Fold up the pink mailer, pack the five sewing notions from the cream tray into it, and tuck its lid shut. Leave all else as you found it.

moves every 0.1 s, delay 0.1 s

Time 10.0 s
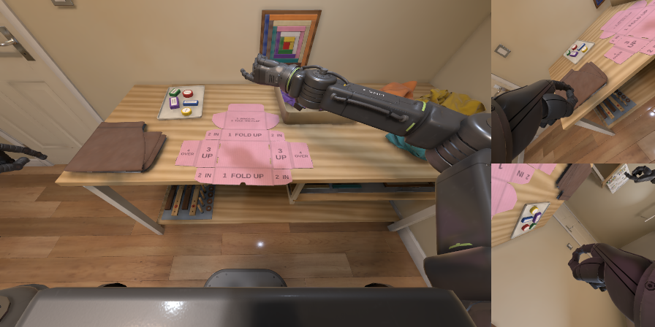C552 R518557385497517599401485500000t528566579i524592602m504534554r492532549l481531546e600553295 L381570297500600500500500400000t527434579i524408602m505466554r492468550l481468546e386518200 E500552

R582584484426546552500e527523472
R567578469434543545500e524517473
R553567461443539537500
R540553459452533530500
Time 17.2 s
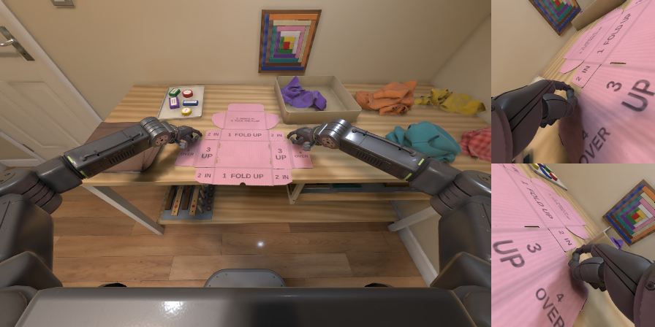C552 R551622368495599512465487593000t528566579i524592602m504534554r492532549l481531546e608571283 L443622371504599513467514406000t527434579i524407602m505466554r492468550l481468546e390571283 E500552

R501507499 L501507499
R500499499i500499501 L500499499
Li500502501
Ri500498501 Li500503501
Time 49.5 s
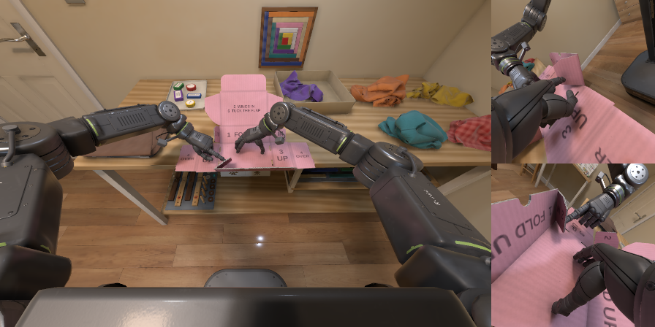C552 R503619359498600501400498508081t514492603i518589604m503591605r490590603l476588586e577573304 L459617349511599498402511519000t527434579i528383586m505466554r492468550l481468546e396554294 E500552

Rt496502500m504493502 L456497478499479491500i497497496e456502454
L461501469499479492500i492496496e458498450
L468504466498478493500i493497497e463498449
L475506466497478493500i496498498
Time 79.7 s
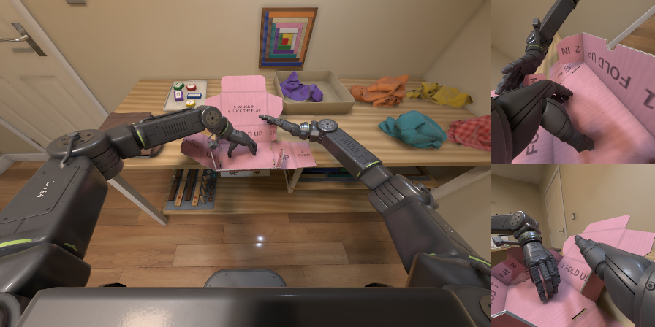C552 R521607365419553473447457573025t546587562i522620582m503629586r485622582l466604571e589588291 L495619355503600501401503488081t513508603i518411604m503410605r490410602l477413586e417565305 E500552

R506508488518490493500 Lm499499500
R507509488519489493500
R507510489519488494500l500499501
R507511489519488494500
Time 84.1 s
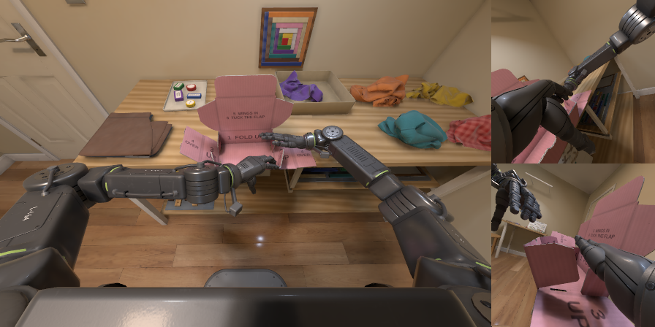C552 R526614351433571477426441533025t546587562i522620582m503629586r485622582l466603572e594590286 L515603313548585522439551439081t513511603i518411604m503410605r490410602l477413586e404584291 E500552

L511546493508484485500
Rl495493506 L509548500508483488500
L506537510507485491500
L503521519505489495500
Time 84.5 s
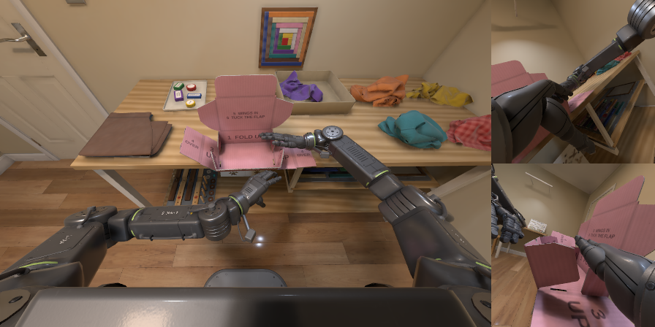C552 R526614351433571477426441533025t546587562i522620582m503629586r485622582l466603572e594590286 L519617313555574539460564434081t513511603i518411604m503410605r490410602l477413586e410605276 E500552

L500502524502494499500
Rl495494505 L498490524498498502500
R498508500501501499500 L498484522495501505500
R498511502507501498500 L497484521494502506500e498474530
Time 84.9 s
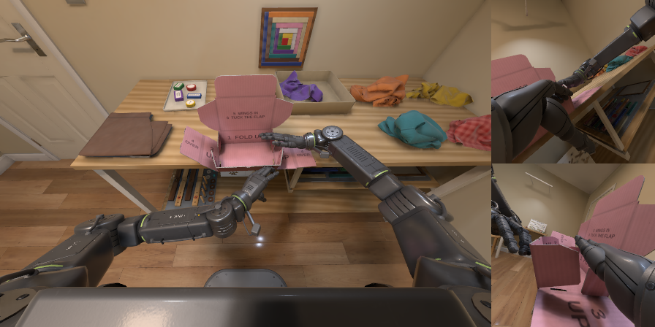C552 R526615351433571478426441533025t546587562i522620582m503629586r485622582l466603571e594590286 L519616320553574541463564432081t513511603i518411604m503410605r490410602l477414587e411604278 E500552

R497512503511501497500l495493506 L498488515495501504500l499498499e499478523
R496512503512500497500 Le499487513
R495512503512500498500l496494506 L499497503499500501500l498496498
R494511503510500498500
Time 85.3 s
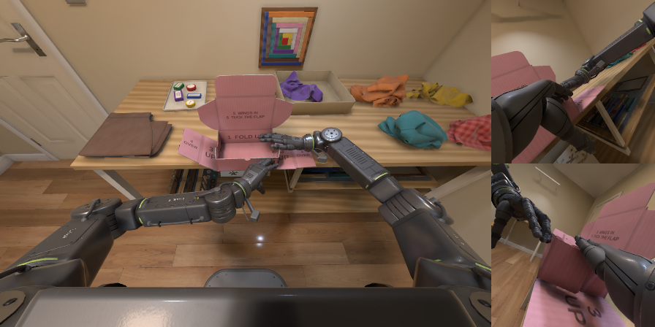C552 R525617352435575491425438523025t546587562i522620582m503629586r485622582l464602572e594591285 L518613324551578537460559430081t513511603i518411604m503410605r490410602l477413586e411599284 E500552

R494509502506500498500t499500500
Rt499500501l498494505 Ll499498499
Rl500495505
hold
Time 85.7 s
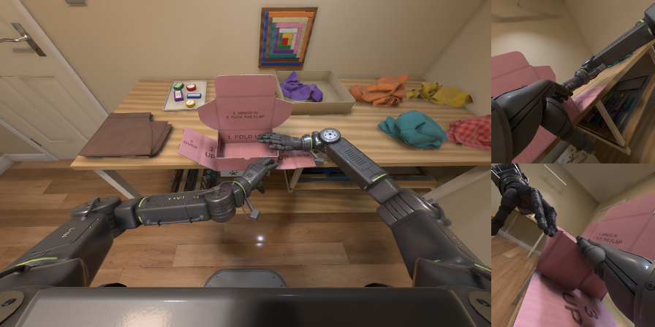C552 R524618353436577496424437518023t543589561i522620582m503629586r485622582l463600574e594592284 L518613324551578537460559430081t513511603i518411604m503410605r490410602l476411585e411598284 E500552

Rt503498502l501496504 Ll501501501
Rt504498502l500497503
Rt504497502
Rt504497502l500498502
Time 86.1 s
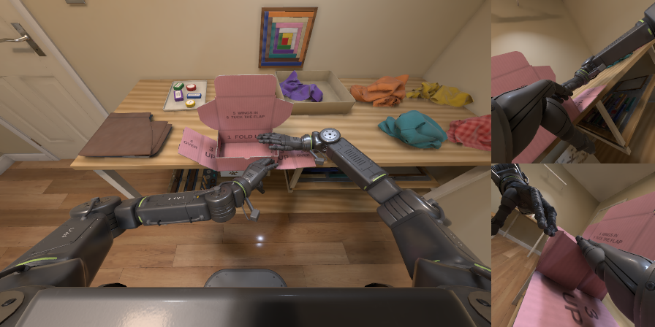C552 R524618353436577496424438518024t546588562i522620582m503629586r485622582l464601573e594592284 L518613324551578537460559430081t513511603i518411604m503410605r490410602l476412585e411598284 E500552

Rt501499502l501497503 L500501501
Rt502499501l501497503
R498506499498500500500l502498502
Rl502499502 L499500500
Rt504497502
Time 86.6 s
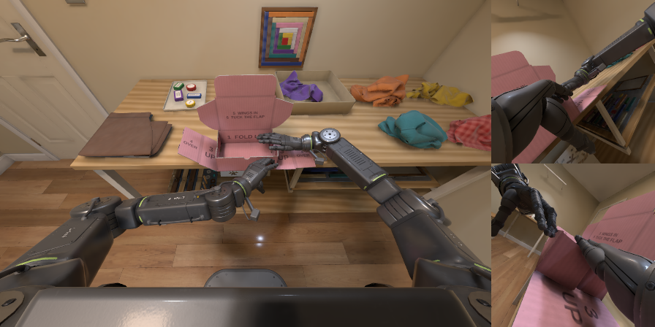C552 R524618353436577496424438519024t547588562i522620582m503629586r485622582l467602573e594592284 L518613324551578537460559430081t513511603i518411604m503410605r490410602l476412585e411598284 E500552

hold
Rt502498502l500498503
hold
Rl499498503 L500498499t500491502i500503501m500504500r500503500l500502501
Rl499495505 L501490498499500502500t500486501i500509501m500509500r500509500l500507504
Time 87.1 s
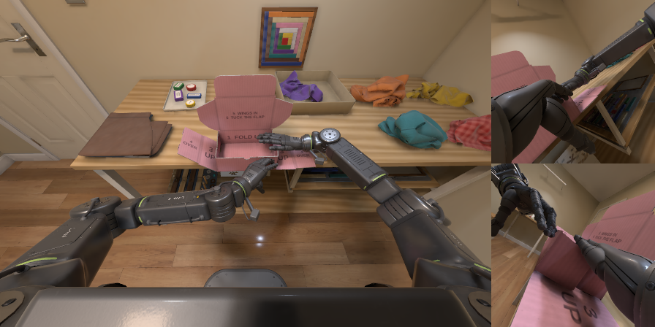C552 R524618353436577496424438518025t548587562i522620582m503629586r485622582l467605570e594592285 L518613324551578537460559430081t513509603i518411604m503411605r490411602l477412586e411598284 E500552

L499483495499501503500t500486501i500512501m500512500r500511500l500509504
Rt501499502l499494506 L488479491498504506500t500495500i500512500m500512500r500511500
Rl499494506 L474482488497508507500t500496500i500503500m500505500r500504500l500507503
Rl498496503 L457484487496511509500m501500500r500504500
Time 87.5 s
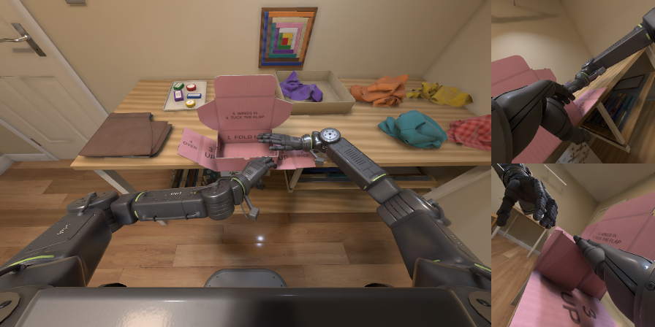C552 R524618354436577497424437518026t548586563i522620582m503629586r485622582l468603572e593592285 L514607322548581534454556431060t513497604i518425605m503424605r490423603l477422590e407593287 E500552

Rt501499501l498497502 L444487487496514509500t500491500i500502500m501500500
Rt500499500l498497502 L437488488496515510500t500499500i500502500m500502500e437436475
Rt500499500l498497502 L434489489496516510500t500496500i500501500
Rt500499500l498497502 L434489491496516510500t500503500i500501500
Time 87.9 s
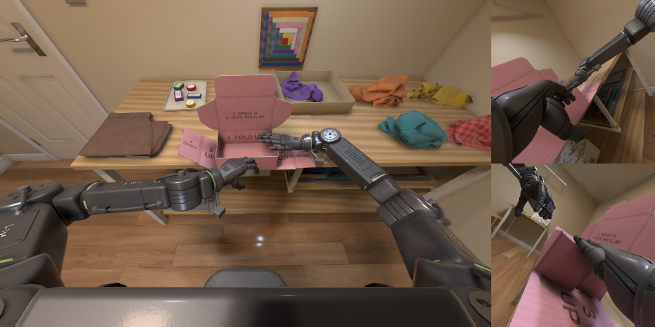C552 R524618354436577497424437518025t546587563i522620582m503629586r485622582l467603572e594592285 L495604317542588523437547438055t513492605i518425606m503425605r490425602l477425592e388574280 E500552

R498507499t503499500l498497502 L434488494496515510500m500501500
R498507500498500500500t505498500l498497501 L434485499497514510500
R498507501l498497501 L435483504498512510500
R498507503499501499500t503499500l498497501 L436482508500511509500
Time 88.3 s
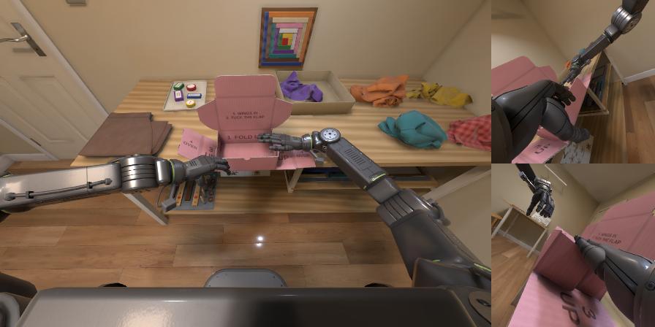C552 R524618354436576497424437517025t548587562i522620582m503629586r485622582l467603572e593592285 L473600315534593513422536448056t513494605i518426606m503426605r490425603l477425592e375553265 E500552

R498507504500501499500t504499501l498497501 L437482510500512509500
R499507506501501499500t498501501l498498500 L438483512500513510500
R499506507501500499500l497498499 L441483514500513509500
Rt497500502l497499498 L447486519500513508500
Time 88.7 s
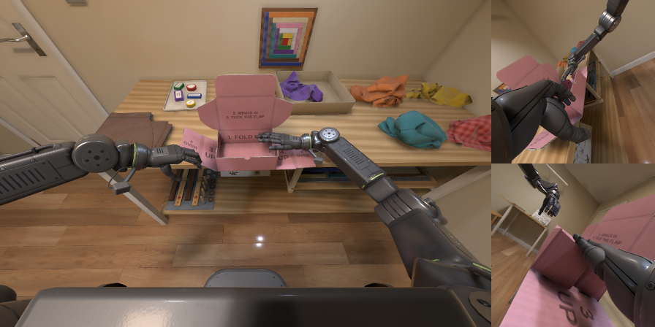C552 R524618356436577500424437515025t549587562i522620582m503629586r485622582l467604571e593592286 L452595319525596510413527459056t513495605i518426606m503426605r490425603l477425592e371550253 E500552

Rt497500502l497498500 L454489524499512507500
Rl499502496 L461492535499511506500
Rl500499500 L466494545499510506500e511492536
Rl501499501 L473495556499509504500e517492549
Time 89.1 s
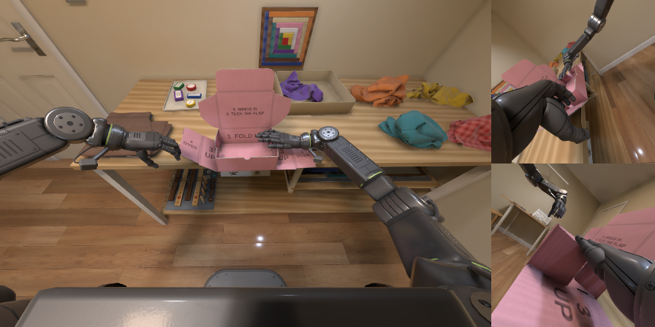C552 R524619356437577499423438516024t545588562i522620582m503629586r485622582l464604568e592592286 L438591329520598506407521471056t513495605i518426606m503426605r490425603l477425592e372549257 E500552

Rl501499502 L479497559500508504500e521490552
Rt502498502l501500502 L488498544e517496539
L494499524e511497523
Rt502498502r499499501l501499503
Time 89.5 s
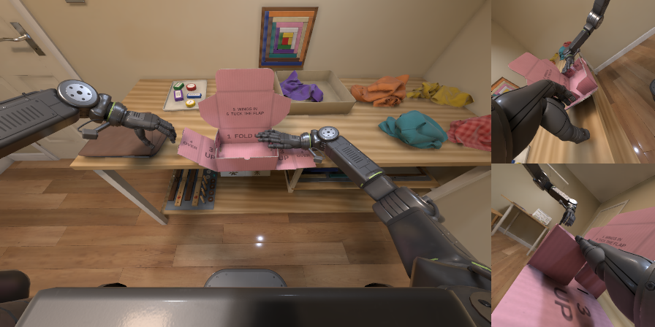C552 R524618356437577499423438516024t545588563i522620582m503629586r486622582l465604569e592592286 L432591344517598504404518478056t513495605i518426606m503426605r490425603l477425592e378547270 E500552

Rl501498503
Rt503498501
Rt504498501l500496504 L501500500500500500500
Rl500496505
Rt505498501
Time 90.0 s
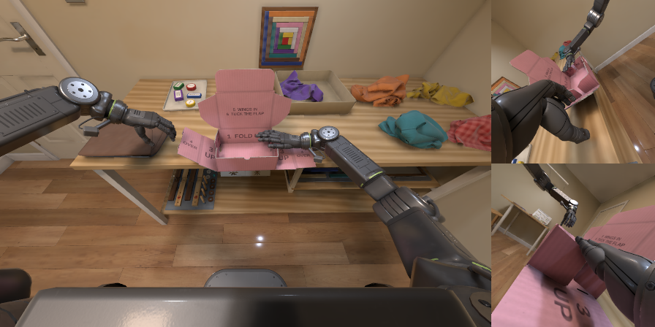C552 R524618356437577499423438516024t545588563i522620582m503629586r485621582l467603570e592592286 L432591345517598504404517478056t513495605i518426606m503426605r490425603l477425592e378546271 E500552

Rr501500499 L499508502
Rt504498500l499497503 L497522507500501500500
Rt502499500l499497503 L497533509500502500500
Rt504498500r500501500l499497503 L501534508500503500500
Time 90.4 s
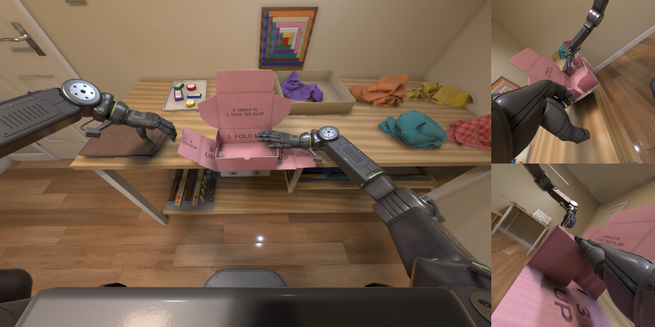C552 R524618356437577499423437515024t546588563i522620582m503629586r485621582l467603572e592592286 L431595346517598504404518478056t513495605i518426606m503426605r490425603l477425592e379548273 E500552

Rl499497503 L510525506500503500500
L524513504500504500500
Rt503498501l498497503 L534497503501505499500
L538481503501506498500e511494517
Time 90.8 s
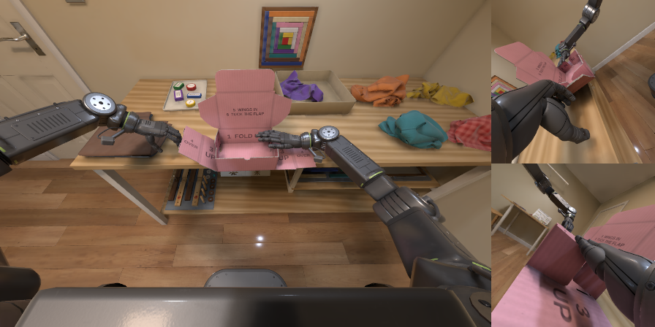C552 R524618356437577499423438516024t546588562i522620582m503629586r485622582l467602572e592592286 L436602348518598503403518482056t513495605i518426606m503426605r490425603l477425592e382551277 E500552

L539471503501506497500e512490516
Rl499498503 L539468503501507496500e514489519
Rt504498502 L542472503500507496500e516491520
Rt505498502 L545478504500507497500e519493522
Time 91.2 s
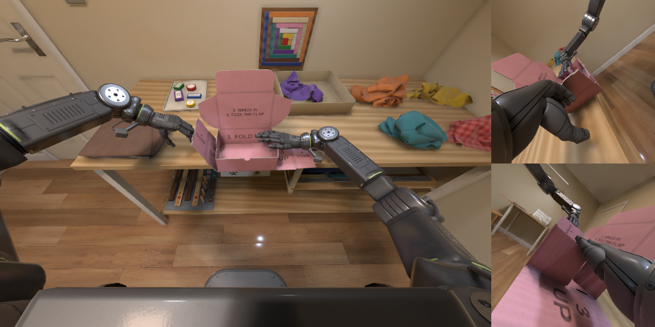C552 R524618356437577499423438515024t545588562i522620582m503629586r485622582l466603571e592592286 L448594349521598502403521490056t513495605i518426606m503426605r490425603l477425592e386548283 E500552

Rl500498503 L548486504500505498500e521497524
Rt504498501 L548494503500503498500e520498521
L546501502e520499520
Rl499496505 L542508501
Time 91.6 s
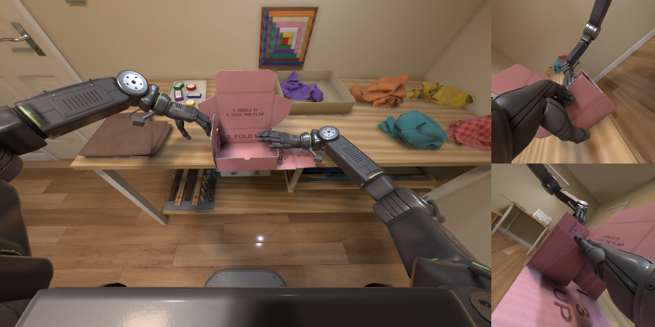C552 R524618356437577500424437515025t548587563i522620582m503629586r485622582l467605570e592592286 L464590351524597501403524495055t513495605i518426606m503427605r490425603l477425592e393546291 E500552

Rt504498500l499495505 L537515501500500501500
Rt504498500 L530523501500500502500
Rt503498500 L522529500501500503500m500498500
Rl498497503 L514532500i500496499
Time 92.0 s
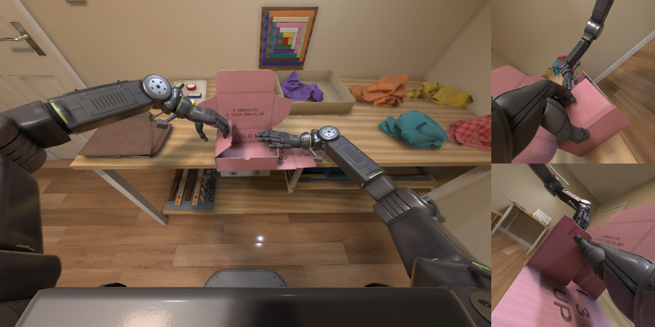C552 R524618356437577499423437515024t546587562i522620582m503629586r485622582l467603572e592592286 L476595351523597500403523495054t513495605i518429606m503427605r490425603l477425592e398548296 E500552

Rt503498501 L507527499501500502500i500496499
Rt507497501 L503517499i500497500
Rl498498503 Li500500501
Lm500499501
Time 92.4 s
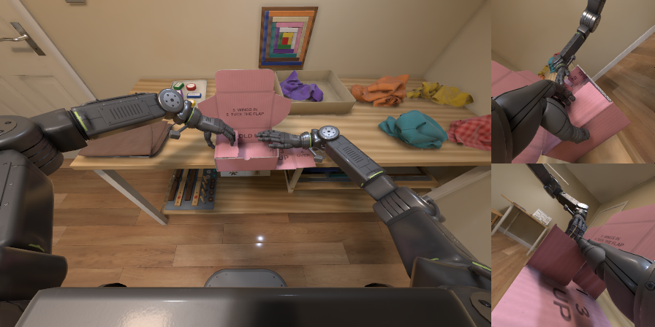C552 R524618356437577499423437515025t547587562i522620582m503629586r485622582l467603572e592592286 L478603351521598501402521496056t513495605i518425605m503426605r490425603l477425592e400551297 E500552

Rt503498501 Li500501500
Rt501499501
Rl499495505
Rt501499501l499495506 L500501500t500497500i500502500m500502500r500502500l500502500
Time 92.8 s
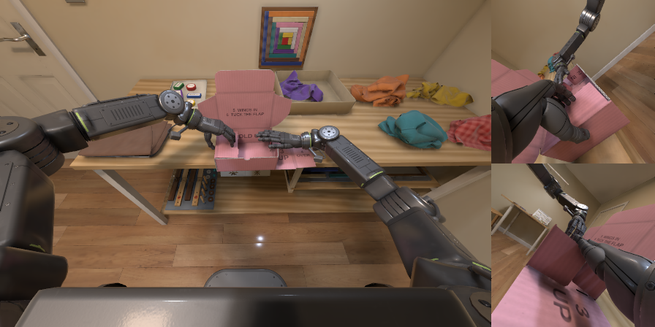C552 R524618356437577500424437515025t548587562i522620582m503629586r485622582l466604570e592592286 L478603351521598501402521496056t513495605i518426605m503426605r490425603l477425592e400551297 E500552

L501503500499502501500t500495500i500505500m500505500r500504500l500505500e505497504
Rt501499502l499497502 L501505500499504503500r500504500e508497506
Rl499495505 L501511500500504504500t500501500i500505500m500505500r500504500l500504500
Rl499494506 L500517499500502504500t500501500i500505500m500505500r500505500l500505500
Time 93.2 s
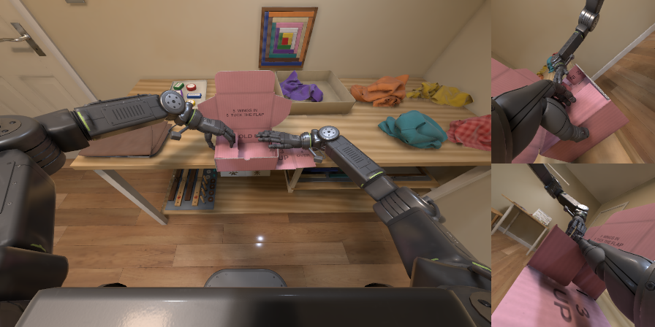C552 R524618356437577500424437515025t548587563i522620582m503629586r485622582l467604571e592592286 L478604351519598500402519498050t513492605i518430605m503428606r490429602l477430592e401551298 E500552

Rl498496503 L498520499500500504500i500505500m500505500r500505500l500505500
Rl497497502 L497519498500500504500i500502500m500502500r500505500l500504500
Rt502499500l497498501 L497516498500500505500t500492500i500503500m500501500r500504500
Rl497498501 L497513498500500505500
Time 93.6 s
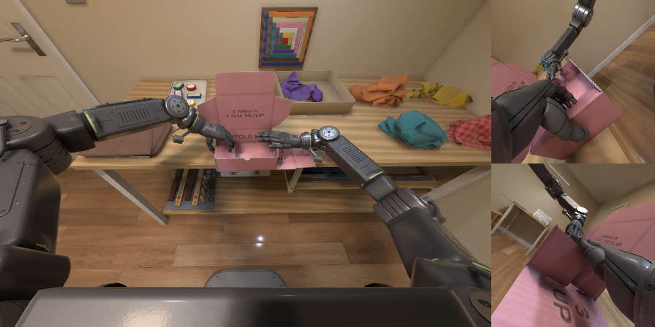C552 R524617356436577500424437514025t546587563i522620582m503629586r485622582l468602573e592592286 L477610351515599500401515499047t513493605i518434605m503432606r490435603l477435592e402552299 E500552

R499506499495501500500t502499500l497498500 L497511498500500505500t500491499i500504499m500502499r500503500l500502500
R499505498493501500500t503499500l497497500 L497509498500500504500t500493499i500506499m500504499r500505500l500504500
R499504497491501501500t503499500 L497507498500500504500m500504499l500504500
R499502497491500501500t503499500l497495502 L497505498500500504500t500495500i500505500m500504500r500502499l500503500
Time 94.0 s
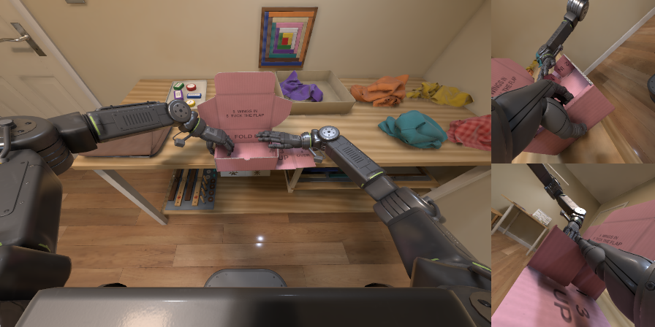C552 R524618356436577498424438517024t546587563i522620582m503629586r485622582l467602572e592592286 L476613350510600500401510499035t513484604i517437605m503435605r490439603l477438592e402552299 E500552

R499500497492500501500l497498500 L497504499t500494499i500505500m500504500r500502499l500503500
R499499497492500501500l498500500 L497504501500500502500t501493499i500506500
Rl498499501 L497503502500500502500t501492499i500507499m500504500l500503500
Rt499500500l499499502 L497503502t501492499i500507499m500504500l500503500
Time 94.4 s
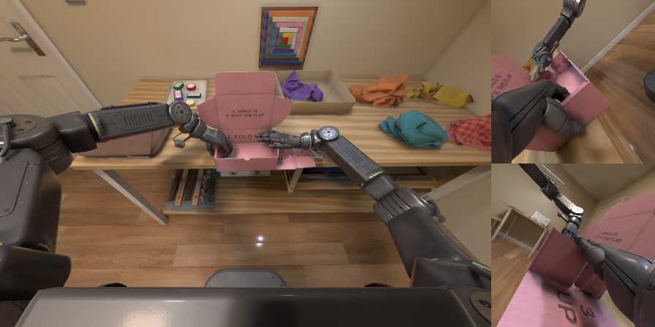C552 R524617355436576492424438521025t548586563i522620582m503629586r485622582l465602571e592591286 L475615350507600500400507499026t513479603i518441605m503439605r490441602l477441592e403551299 E500552

Rt498501500 L497503502t500491499i500508499m500504500l500503500
Rl500498502 L497503502t500490498i500510498m500505499l500503500
L496503502t500489497i499512498r500501500l500503500
Rl500498503 L496503501t500488496i499512497m500506498
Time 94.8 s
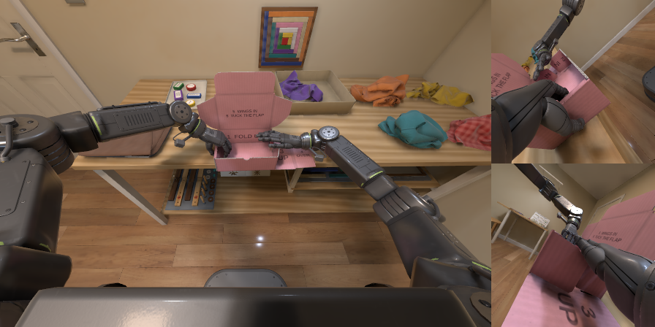C552 R524617355435576491424438522025t547587563i522620582m503629586r485622582l466602571e592591286 L474615351506600500400506499023t514477604i518442605m503441605r490441602l477445592e403552299 E500552

Rt501500500 L496502500t500487496i499513497
L496501500500500501500t500486496m501506498r500501500l500502500
Rl500498503 L496501500i499514496r500502500
Rt498501500 L496500500t501485495m501506498
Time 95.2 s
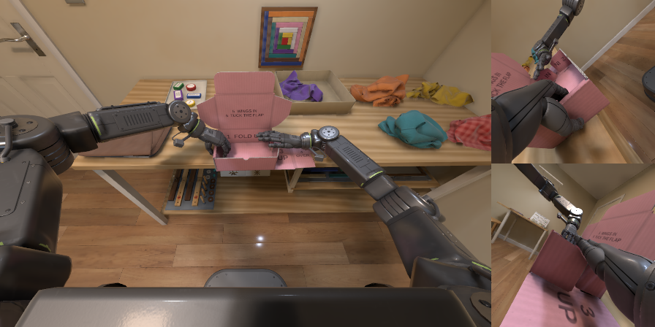C552 R524617355435576491425438522025t548587563i522620582m503629586r485622582l466603571e592591286 L474615351505600500400505499021t513476603i518443605m503442605r490442602l477446592e402552299 E500552

L496500500t501483494i500515495m500507498
Rt499500500 L496499500
Rl499497504 Lt502480493i500517495m500508498r500502500l501503499
L498499499t502478492
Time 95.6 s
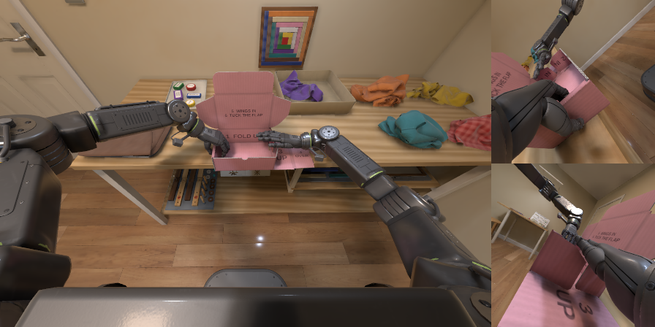C552 R524617354435576491424438522024t546587563i522620582m503629586r485622582l467603571e592591286 L473615351505600500400505499020t513476604i518444605m503443605r490443602l477446592e402551298 E500552

Lt502477492i499517495m500509498r500503499
Lt502475490i498518494r500503499l501501500
L499499499
Lt503473489i499518494m501509497
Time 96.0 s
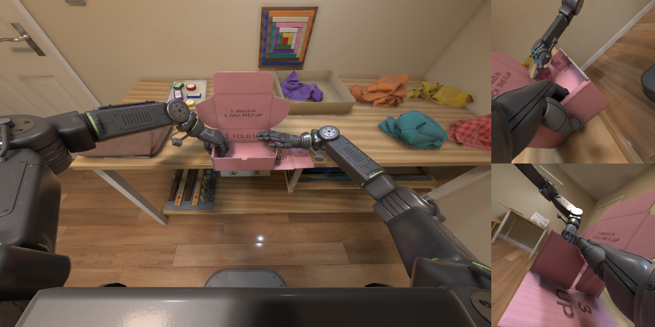C552 R524617354435576492425438521025t546587563i522620582m503629586r485622582l467604571e592591286 L473614351505600500400505499018t513476604i518445605m503444605r490444602l477447592e402551298 E500552

Lt503471487i500519493m501510496l500502500
Lt504471487i500520493r500502500
Rl498496504 Lt504470486m500510496r500502500
hold
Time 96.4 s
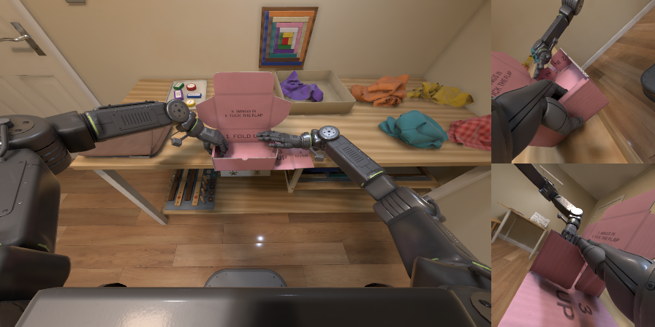C552 R524617355435576492424438521025t546587563i522620582m503629586r485622582l467604571e592591286 L472614351505600500400505499009t514472603i520450604m504449604r490447601l477449592e402551298 E500552

Li497516493m500506498r500502500l500502500
hold
Rl499497504 Lt502475488i495517493m500507498r500502500
R499502500 L500501499499501499500t499481492i492514494m500504499l500501500
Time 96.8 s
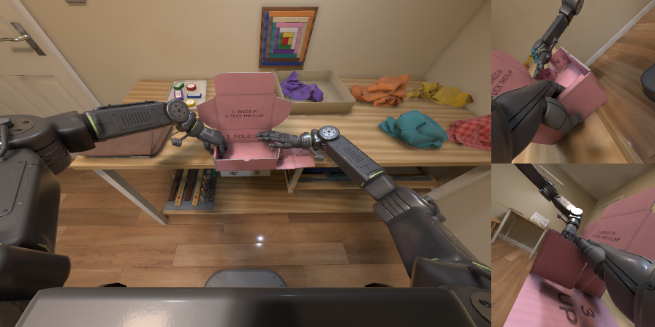C552 R524617354435576492425438521025t546587563i522620582m503629586r485622582l467603572e592591286 L472614351505600500400505499004t516469603i524453604m504452603r490449601l477451592e402551298 E500552

L500503499497501498500t498485495i494511496m500502500
Rl498496504 L501505500495501498500t500489496i499508497
L501507501494501498500t502491497i501506498m500501500e508506505
Rl498496504 L501508501494501498500t502493498
